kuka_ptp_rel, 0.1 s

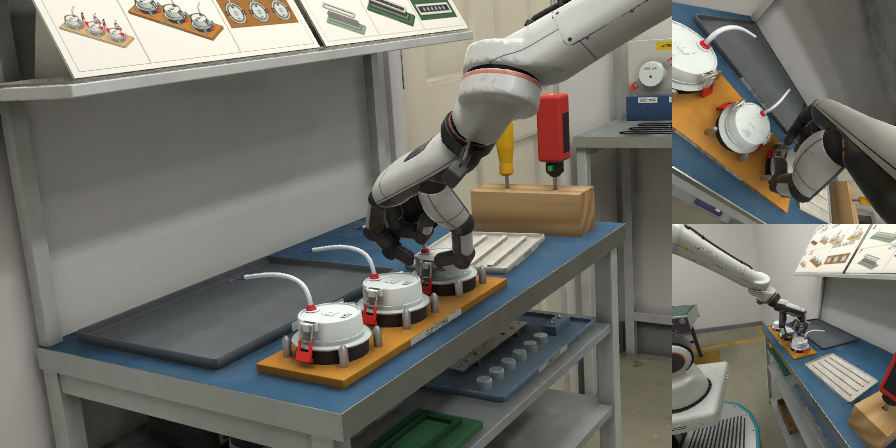R joints -25 -14 131 -58 39 31, 538 106 52, 13 -32 -94, 98 21 6, 15, tips 24 41 155, 24 92 156, 9 61 105, -14 57 94, -30 55 84. Torso joints 288. Base. Camera -223 966 372, 72 -66 -22, -69 -72 -9

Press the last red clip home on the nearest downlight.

PTP_REL {A1 0.00, A2 0.16, A3 0.19, A4 -0.35, A5 -0.27, A6 0.57}
GRIP(14.4)
